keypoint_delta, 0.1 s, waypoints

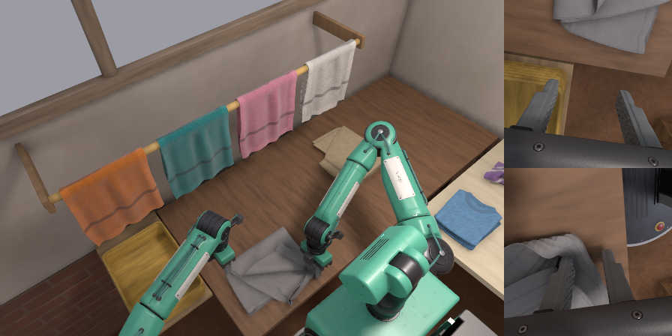R 174 1233 560, 1 98 -22, 59 -18 -79, 29. L -137 1035 503, 0 100 0, 60 0 -80, 60. Base. Camera 1258, -3 76 65, 100 4 0

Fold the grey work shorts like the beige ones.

R505506487508499490502497497 L499501500502499500502500500 B500500500
